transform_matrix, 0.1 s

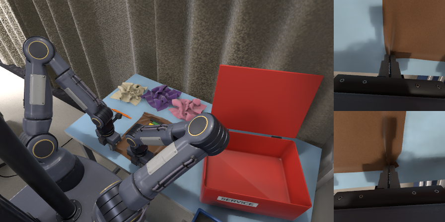R 281 -98 17, 0 -1 -100, -2 -100 1, 2. L 281 83 17, 0 0 -100, -2 -100 0, 2. Base. Camera -66 -451 868, 59 38 -72, 54 -84 0
right matrix: 1.000 -0.016 0.001 0.281 -0.016 -1.000 -0.006 -0.098 0.001 0.006 -1.000 0.017; gripper: 0.002
left matrix: 1.000 -0.023 0.001 0.281 -0.023 -1.000 0.000 0.083 0.001 0.000 -1.000 0.017; gripper: 0.002
base: 0.000 0.000 0.000

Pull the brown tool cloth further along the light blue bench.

right gripper: 0.020
left matrix: 1.000 -0.024 0.002 0.281 -0.024 -1.000 0.000 0.083 0.002 0.000 -1.000 0.017; gripper: 0.020
